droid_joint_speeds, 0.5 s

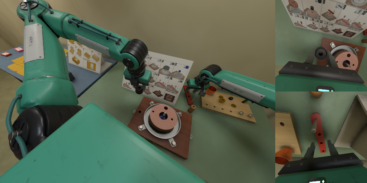R joints 90 21 -101 85 -98 68 40, 680 -31 49, 22 11 -97, -45 89 0, 44. L joints 126 55 -112 142 94 -81 95, 400 220 197, 25 5 -97, 18 -98 0, 41. Torso joints 562. Base. Camera 119 45 549, 53 36 -76, 56 -83 0

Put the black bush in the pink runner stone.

[0.00, 0.00, 0.00, 0.00, 0.00, 0.00, 0.00, 0.60, -0.06, -0.82, 0.20, -0.13, 0.12, 0.15, 0.66, 0.71, 0.002, 0.000, 0.000, 0.000]
